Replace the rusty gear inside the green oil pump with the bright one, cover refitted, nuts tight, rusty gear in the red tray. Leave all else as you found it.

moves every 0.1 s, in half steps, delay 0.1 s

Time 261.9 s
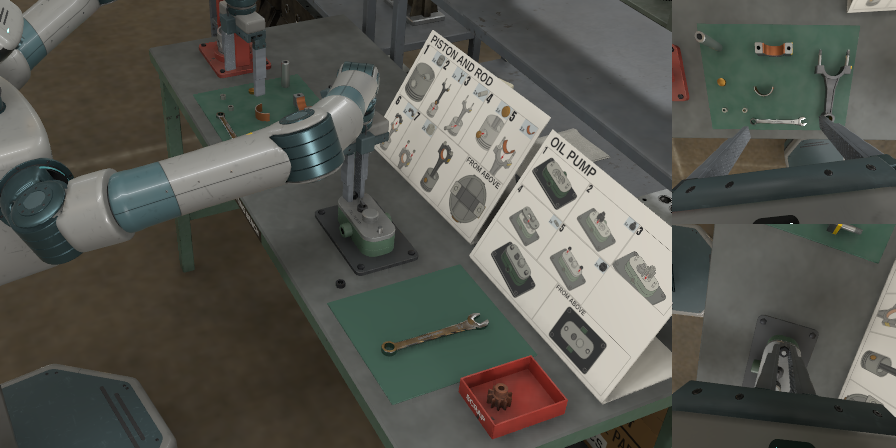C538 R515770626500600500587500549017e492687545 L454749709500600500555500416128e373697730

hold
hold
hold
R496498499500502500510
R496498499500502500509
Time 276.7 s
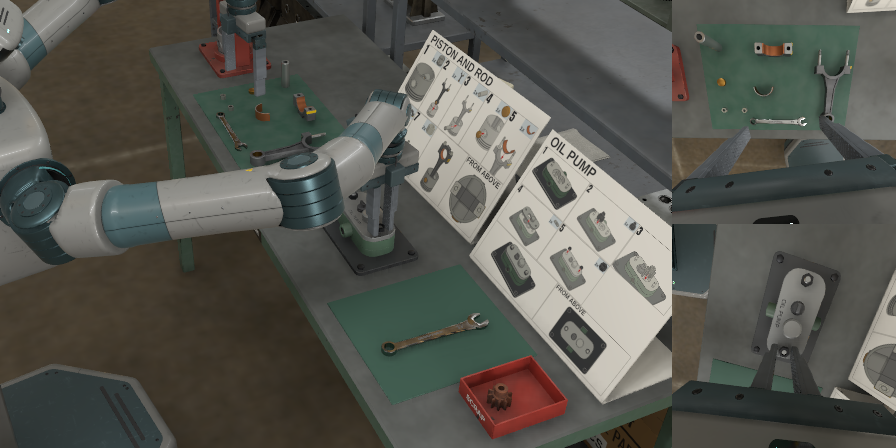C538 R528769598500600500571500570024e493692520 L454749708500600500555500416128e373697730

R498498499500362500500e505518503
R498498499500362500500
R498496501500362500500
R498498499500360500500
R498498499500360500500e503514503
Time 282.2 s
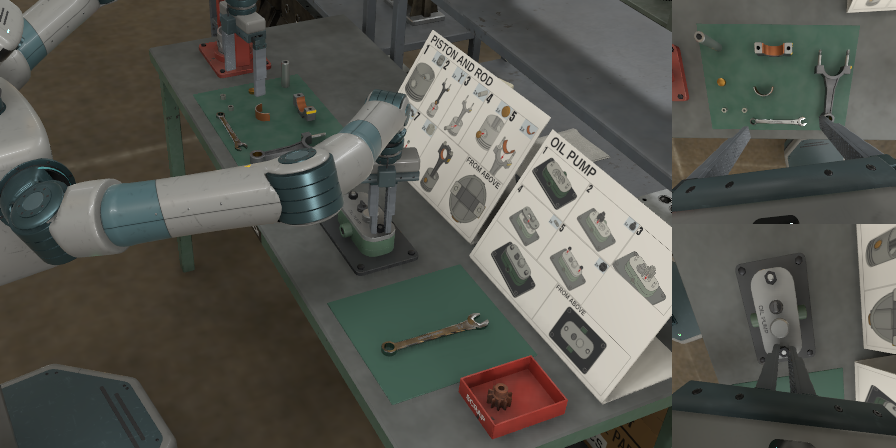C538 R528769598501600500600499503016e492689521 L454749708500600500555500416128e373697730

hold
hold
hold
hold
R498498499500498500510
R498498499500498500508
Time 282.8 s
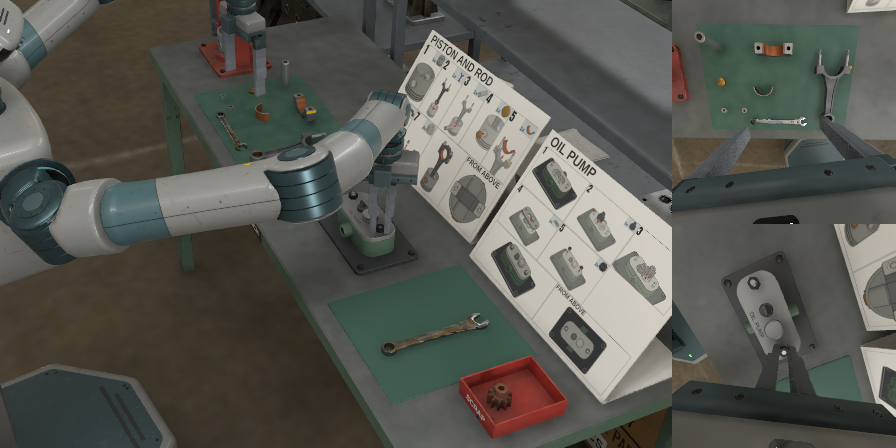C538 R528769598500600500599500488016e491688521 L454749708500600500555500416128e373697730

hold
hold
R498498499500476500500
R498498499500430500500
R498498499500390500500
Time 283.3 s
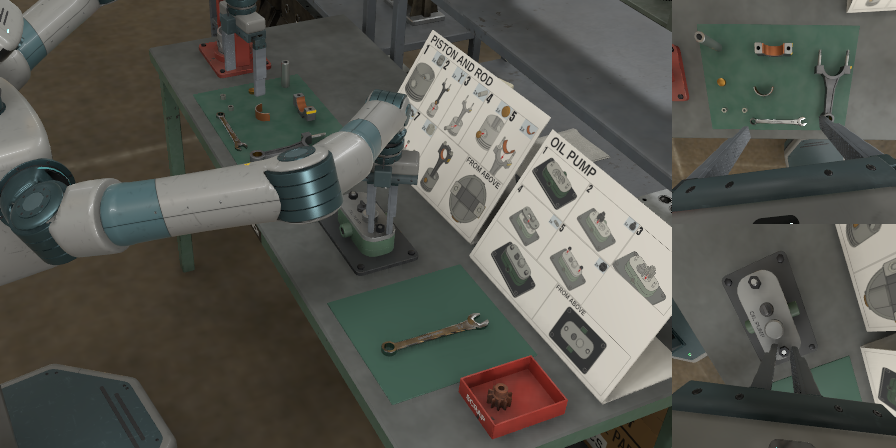C538 R528769598500600500600500492024e492688521 L454749708500600500555500416128e373697730

R496498499500368500500e506518502
R498496499500364500500
R498498499500362500500
R498498499500362500500
R498498499500362500500e505516503
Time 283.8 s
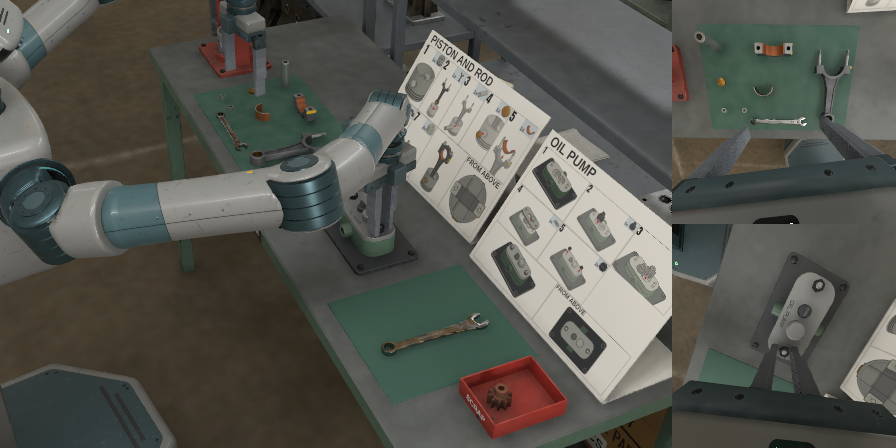C538 R528769598500600500567500574024e492692520 L454749708500600500555500416128e373697730

R498498499500362500500
R498496501500362500500
R496498499500360500500
R496498499500360500500
R498498499500360500500e503512505
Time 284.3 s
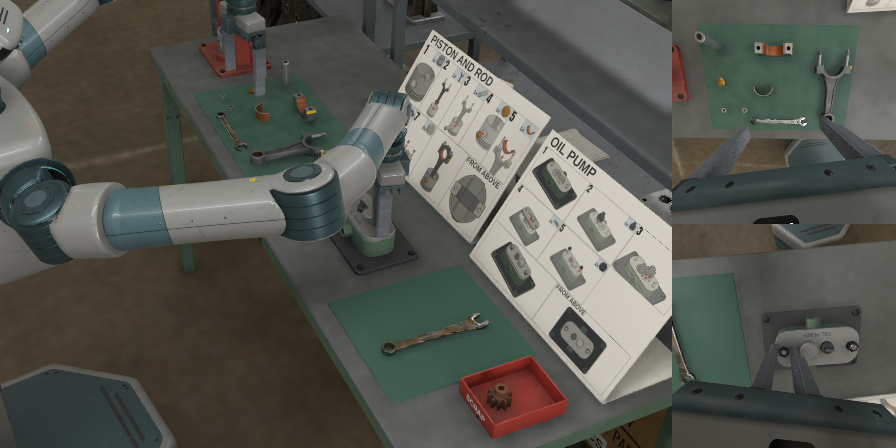C538 R528769598500600500470500595024e493696520 L454749708500600500555500416128e373697730

R498498499500362500500
R498498499500362500500
R498498499500362500500
R498498499500362500500e503510505
R498498499500362500500
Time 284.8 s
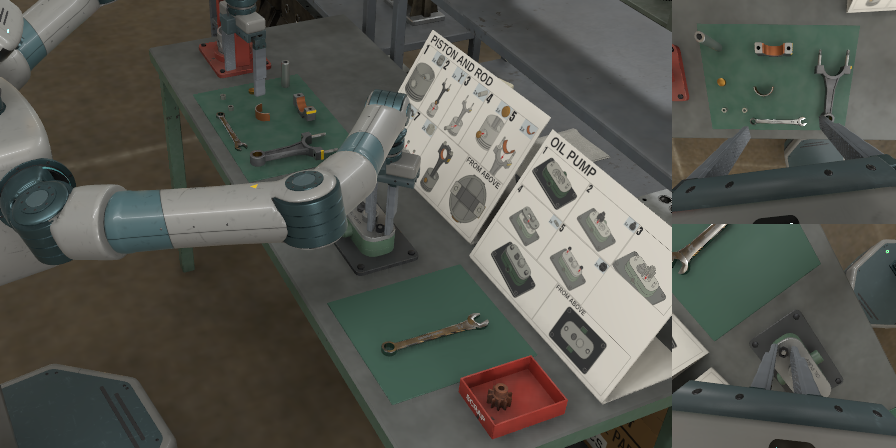C538 R528769598500600500402500522024e494699519 L454749708500600500555500416128e373697730

R498498499500362500500
R498498499500362500500
R498498499500362500500
R498498499500360500500e503512505
R498498499500360500500
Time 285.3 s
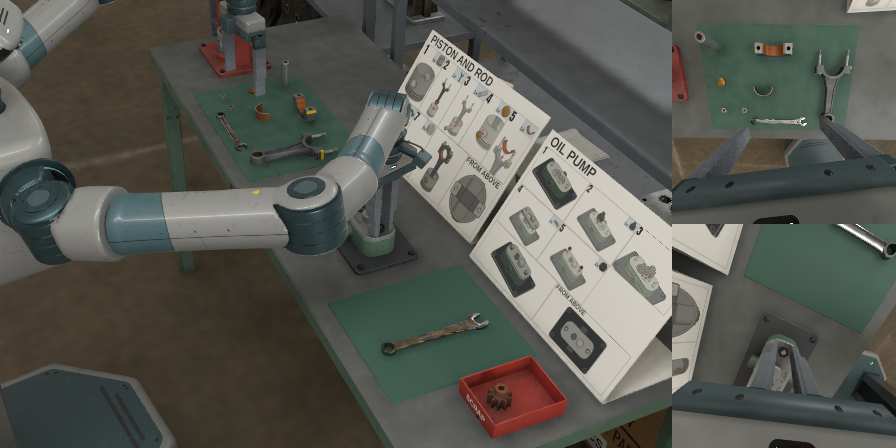C538 R528769598500600500431500427024e494701519 L454749708500600500555500416128e373697730

R498498499500362500500
R498498499500374500500
R498498499500392500500e503504511
R498496499500424500500
R496498501498458499500
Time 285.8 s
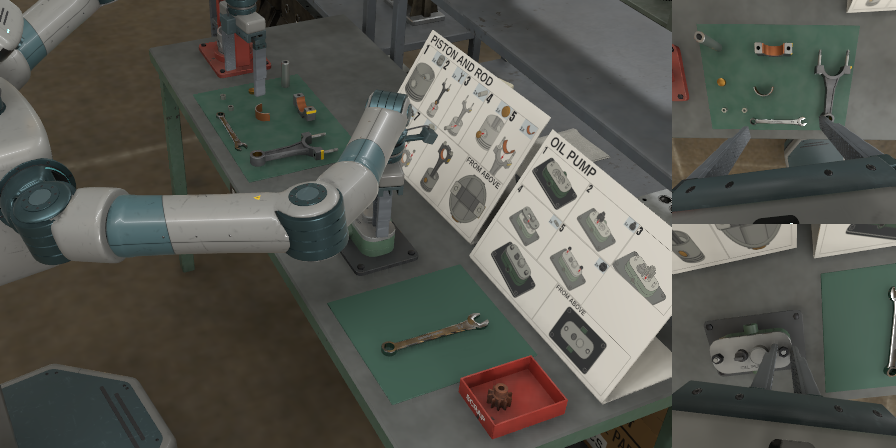C538 R528769598500600500522500403024e495703519 L454749708500600500555500416128e373697730

hold
hold
R498496499500500500476
hold
hold
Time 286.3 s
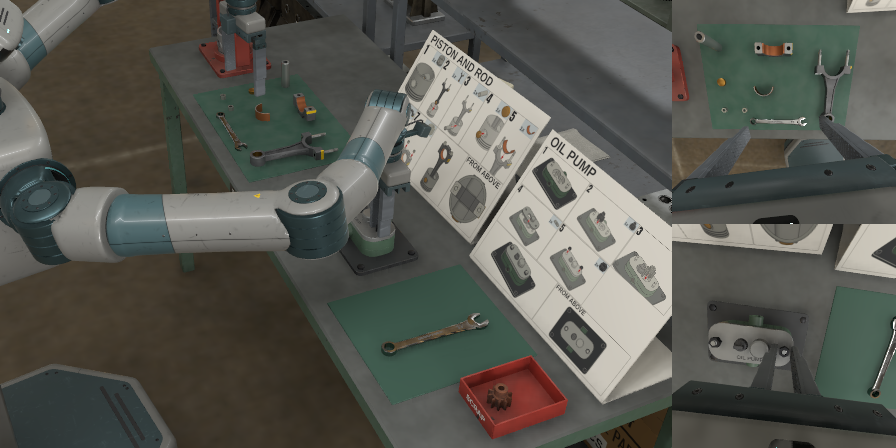C538 R528769598500600499540500408020e495703519 L454749708500600500555500416128e373697730

hold
R498496499501524498500
R498496499501568498500
R498496499501610498500
R498496499500632500500
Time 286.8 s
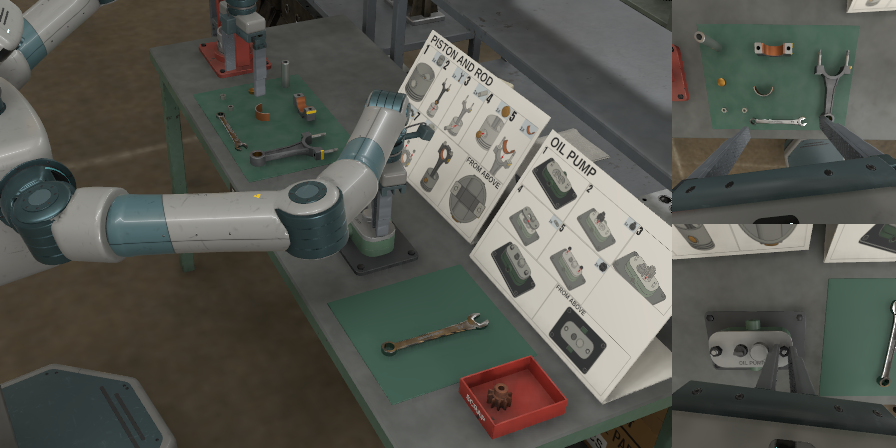C538 R528769598500600500518500402016e495703519 L454749708500600500555500416128e373697730

R498498499500638500500e498490506
R499498498500638500500
R499498498501638498500
R499498498501638498500
R499496498501638498500e500488508
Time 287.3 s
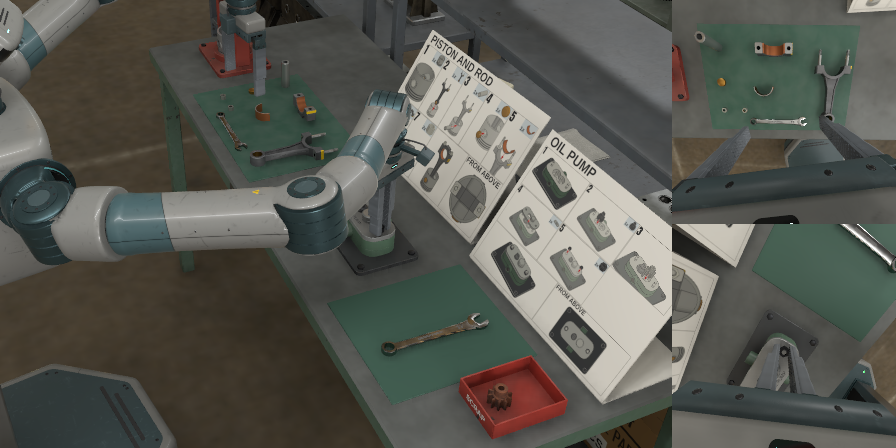C538 R528769598500600500425500434016e494701519 L454749709500600500555500416128e373697730

R499496498500638500500
R499498498500640500500
R497498497500640500500
R497496497500640500500e498488506
R497496497500638500500
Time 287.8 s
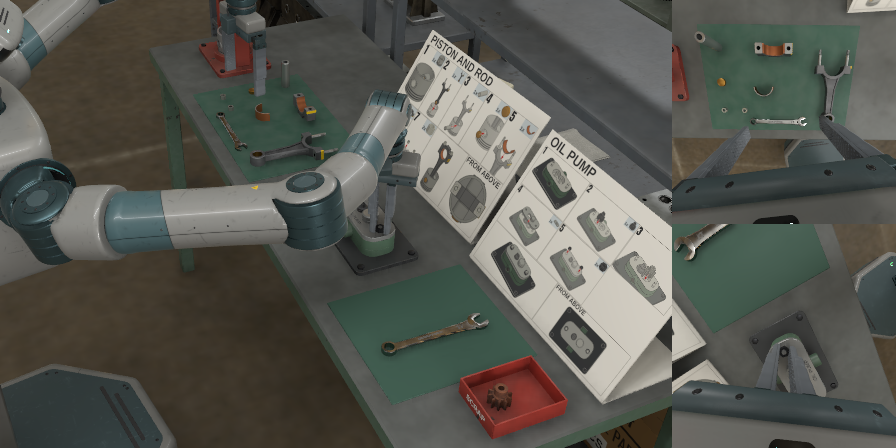C538 R528769598500600500405500531016e494699519 L454749708500600500555500416128e373697730

R497498497500638500500
R497496497500638500500
R497496497500638500500e498486508
R497496497500638500500
R496496499500638500500
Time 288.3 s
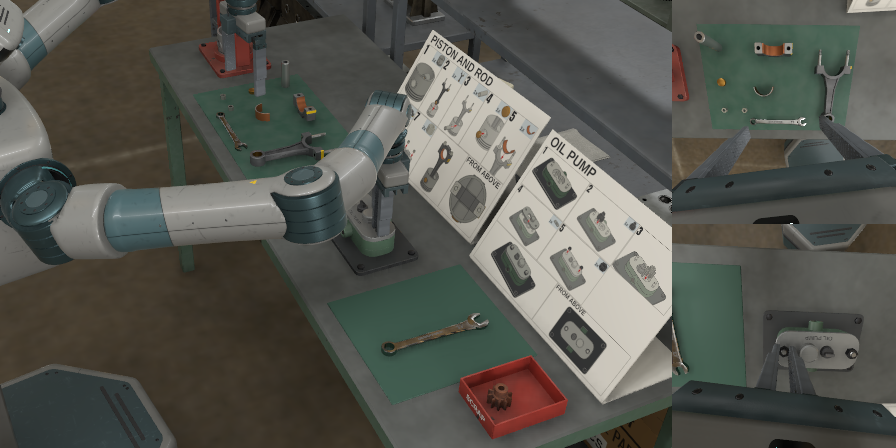C538 R528769598500600501479500598016e493696519 L454749708500600500555500416128e373697730

R496496499500640500500e498484514
R496496499500640500500
R496496499499638502500
R496496499499638502500
R496496499500638500500e497484512
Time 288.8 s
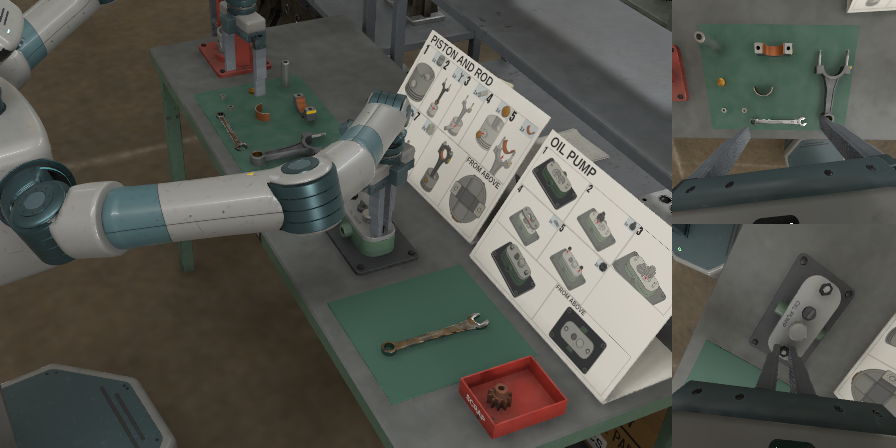C538 R528770598500600500580500559016e492692520 L454749708500600500555500416128e373697730

R496496499500628500500
R496496499500608500500
R496496499500576500500
R498496499500542500500
hold
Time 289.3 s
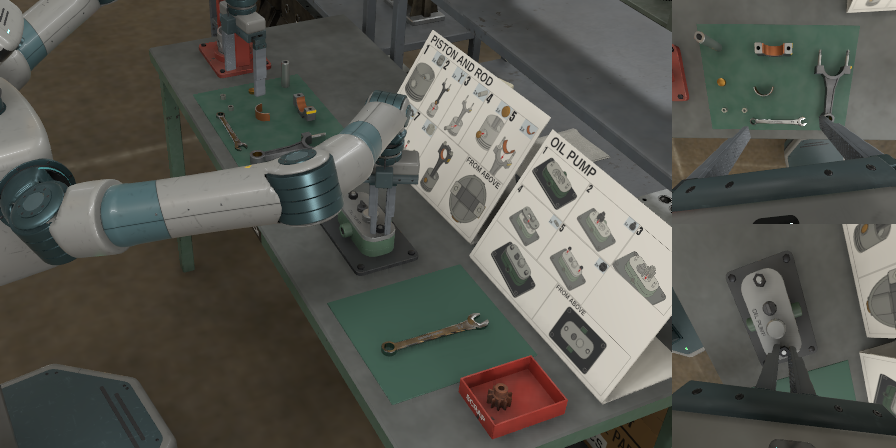C538 R528770598500600500600500493016e492689521 L454749708500600500555500416128e373697730

hold
hold
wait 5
R498496499500500500510
R498496499500500500508
hold
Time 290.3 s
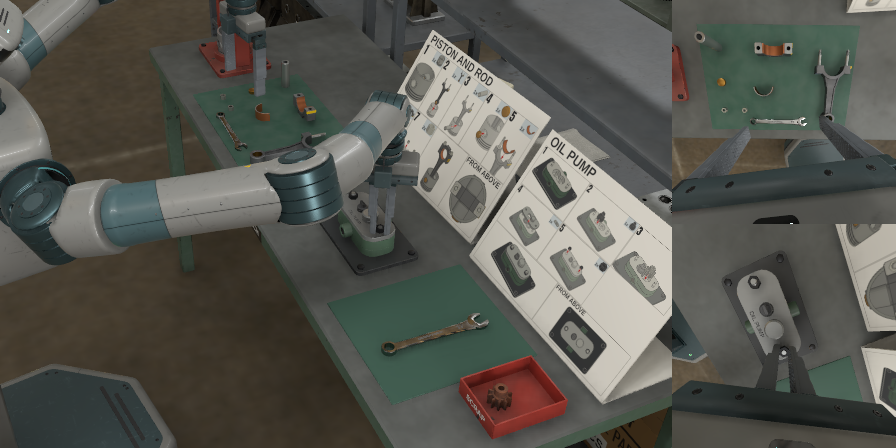C538 R528770598500600500599500489026e492689521 L454749708500600500555500416128e373697730

hold
R498498499500474500500
R498498499500430500500
R498498499500390500500e505512505
R496498499500370500500
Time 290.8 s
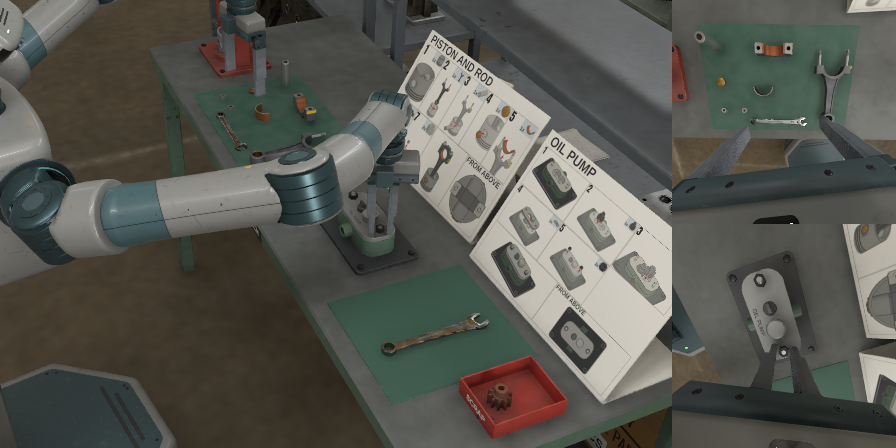C538 R528769598500600500599500512024e492690521 L454749708500600500555500416128e373697730

R496498499500364500500
R496498499500362500500
R498498499500360500500
R498498499500360500500e505518503
R498498499500362500500
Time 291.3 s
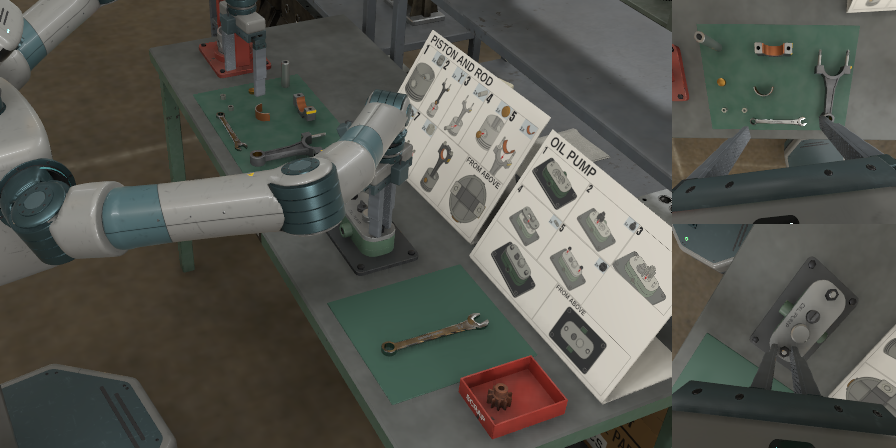C538 R528769598500600500541500591024e493694520 L454749708500600500555500416128e373697730

R498496499500362500500
R498498499500362500500e503514503
R498498499500362500500
R498498499500362500500
R498496499500360500500
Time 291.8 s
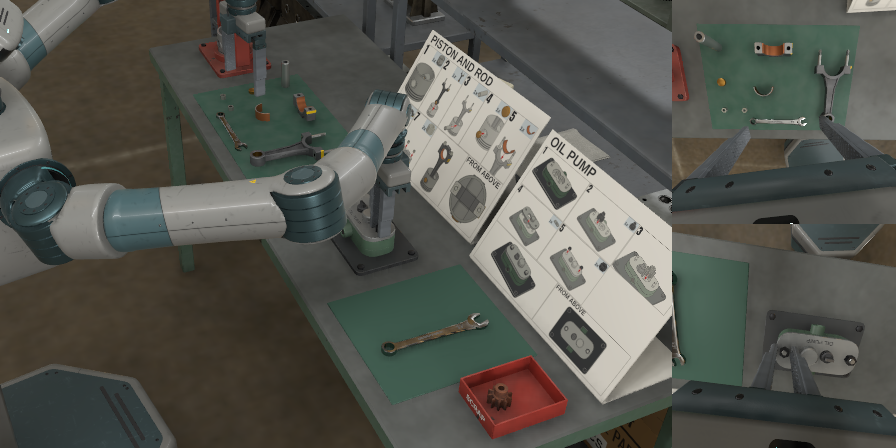C538 R528769598500600500442500581024e494697520 L454749708500600500555500416128e373697730

R498498499500360500500e503514503
R498498499500362500500
R498498499500362500500
R498498499500362500500
R498498499500362500500e503510505
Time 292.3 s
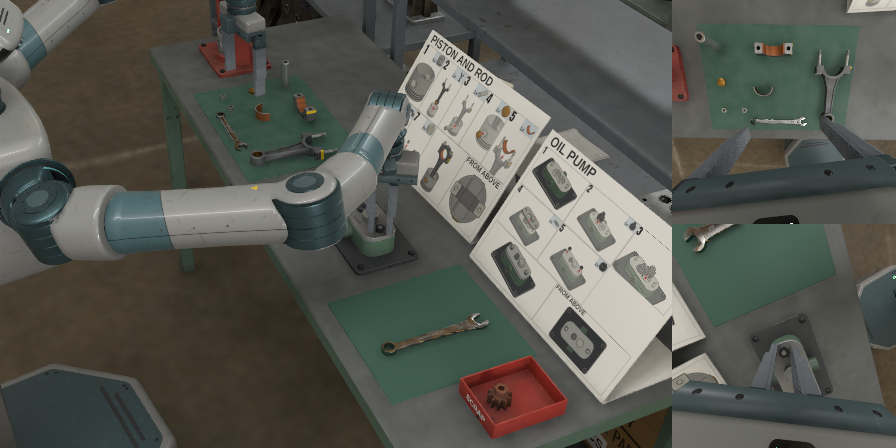C538 R528769598500600500400500501024e494699519 L454749708500600500555500416128e373697730

R498498499499362502500
R498496499500362500500
R498498499500360500500
R498498499500360500500e503512505
R498498499500362500500
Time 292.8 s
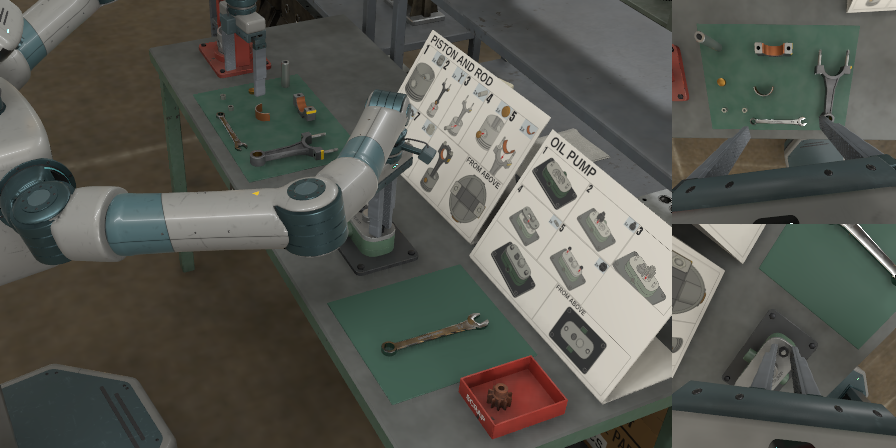C538 R528769598500600500449500414024e494702519 L454749708500600500555500416128e373697730

R498498499500374500500
R496498499500392500500
R496498501498424499500
R498498501498458499500
R498498501
